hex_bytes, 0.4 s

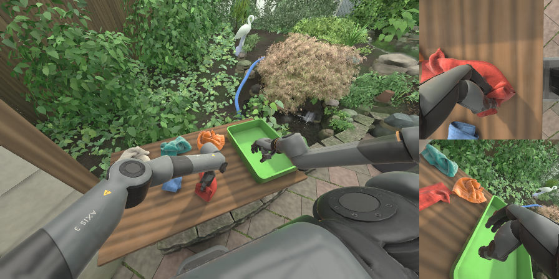R 246 572 421, 0 100 0, -33 0 94, 45, tips 16 16 124, 26 77 125, 6 78 125, -15 78 121. L -30 702 308, -43 65 -63, -36 -76 -54, 4, tips 16 -33 125, 24 -54 125, 6 -53 125, -13 -50 121. Base. Camera 746, 0 73 68, 100 0 0

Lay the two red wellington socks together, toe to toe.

80080080080080080087D8008008008008008008008008008008008007FA7C27E0A8180C7EFE257F78B682081274A80D80076D8087F979A7FD800800800
